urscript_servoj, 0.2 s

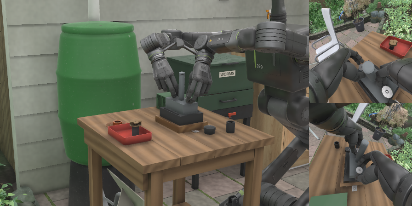R joints 100 33 -87 80 120 -64 -18, 534 -50 119, -32 14 -94, 41 91 0, 30, tips 15 24 125, 24 69 125, 6 69 125, -10 40 66, -21 39 59. L joints 115 13 -103 102 70 -103 157, 531 47 119, 31 -14 -94, -41 -91 0, 28, tips 15 -25 124, 23 -69 126, 6 -69 125, -10 -41 66, -21 -39 59. Torso joints 185. Base. Camera 1424 1340 519, -48 -84 -26, -87 50 1
servoj([1.7410, 0.5747, -1.5172, 1.3930, 2.0964, -1.1228, -0.3204]) # right
rq_move(176) # right
set_thumb([0.015, 0.024, 0.125]) # right
set_index([0.024, 0.069, 0.125]) # right
set_middle([0.006, 0.069, 0.125]) # right
set_ring([-0.010, 0.040, 0.066]) # right
set_little([-0.021, 0.039, 0.059]) # right
servoj([2.0015, 0.2313, -1.8045, 1.7774, 1.2212, -1.7990, 2.7476]) # left
rq_move(180) # left
set_thumb([0.015, -0.025, 0.124]) # left
set_index([0.023, -0.069, 0.126]) # left
set_middle([0.006, -0.069, 0.125]) # left
set_ring([-0.010, -0.041, 0.066]) # left
set_little([-0.021, -0.039, 0.059]) # left
set_torso([0.185])
set_base([0.000, 0.000, 0.0000])

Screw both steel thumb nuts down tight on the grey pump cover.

servoj([1.7410, 0.5745, -1.5171, 1.3919, 2.0954, -1.1257, -0.3231]) # right
rq_move(177) # right
set_ring([-0.009, 0.040, 0.065]) # right
servoj([1.9998, 0.2277, -1.8043, 1.7749, 1.2198, -1.8026, 2.7576]) # left
set_thumb([0.016, -0.026, 0.124]) # left
set_index([0.023, -0.068, 0.126]) # left
set_middle([0.006, -0.068, 0.125]) # left
set_base([0.000, 0.000, -0.0003])
